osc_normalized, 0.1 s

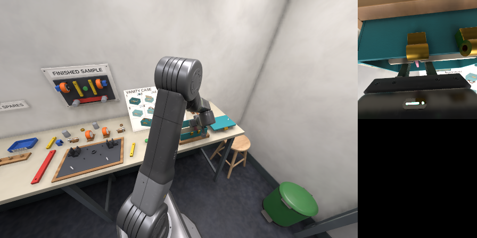R 433 -451 62, 70 -12 -71, 17 98 0, 36. Base. Camera -94 -44 613, 69 -38 -61, -48 -87 0

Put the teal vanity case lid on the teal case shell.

[0.000, 0.000, 0.000, 0.000, 0.000, 0.000, 0.34, 0.000, 0.000, 0.000]
